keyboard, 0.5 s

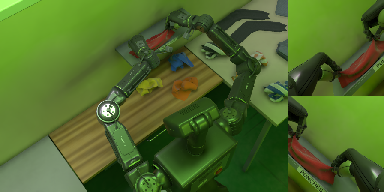R 60 1242 1227, -39 87 30, -69 -49 54, 0, tips 15 40 125, 24 51 125, 5 48 126, -10 43 56, -22 42 51. L -90 1243 1105, -20 87 45, 34 50 -80, 0, tips 15 -37 126, 26 -48 125, 8 -50 126, -10 -43 56, -22 -42 51. Base. Camera 2433, -4 83 55, 100 5 0

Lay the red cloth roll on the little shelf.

R> a12 f10 w17 k4 l5 L> a14 f9 w16 k6 l3
